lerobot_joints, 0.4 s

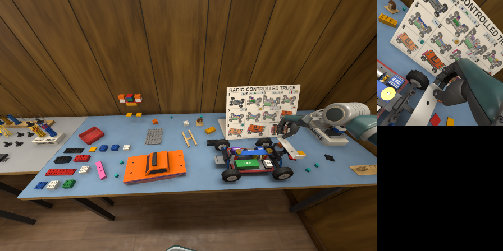R joints 88 65 -87 84 91 -54 -2, 622 -332 964, -1 2 -100, 93 36 -1, 6, tips 15 36 124, 23 58 125, 6 56 126, -10 42 56, -22 42 51. Torso joints 664. Base. Camera 135 12 1392, 72 16 -67, 21 -98 0
{"j1.pos": 87.5, "j2.pos": 65.4, "j3.pos": -87.1, "j4.pos": 84.2, "j5.pos": 91.2, "j6.pos": -54.0, "j7.pos": -2.5, "grip.pos": 6, "thumb_x.pos": 15.1, "thumb_y.pos": 36.1, "thumb_z.pos": 124.4, "index_x.pos": 23.3, "index_y.pos": 57.6, "index_z.pos": 125.4, "middle_x.pos": 6.0, "middle_y.pos": 55.7, "middle_z.pos": 125.7, "ring_x.pos": -9.9, "ring_y.pos": 42.1, "ring_z.pos": 56.1, "little_x.pos": -21.8, "little_y.pos": 41.8, "little_z.pos": 50.7, "t1.pos": 664.3, "forward.pos": 0.0, "left.pos": 0.0, "turn_left.pos": 0.0}

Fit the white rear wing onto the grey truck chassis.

{"j1.pos": 87.5, "j2.pos": 65.4, "j3.pos": -87.0, "j4.pos": 84.2, "j5.pos": 91.2, "j6.pos": -54.0, "j7.pos": -2.5, "grip.pos": 12, "thumb_x.pos": 15.1, "thumb_y.pos": 33.4, "thumb_z.pos": 124.4, "index_x.pos": 23.4, "index_y.pos": 60.2, "index_z.pos": 125.3, "middle_x.pos": 6.0, "middle_y.pos": 60.2, "middle_z.pos": 125.6, "ring_x.pos": -9.9, "ring_y.pos": 40.0, "ring_z.pos": 64.5, "little_x.pos": -21.4, "little_y.pos": 39.8, "little_z.pos": 56.5, "t1.pos": 664.3, "forward.pos": -0.1, "left.pos": -0.1, "turn_left.pos": 0.0}
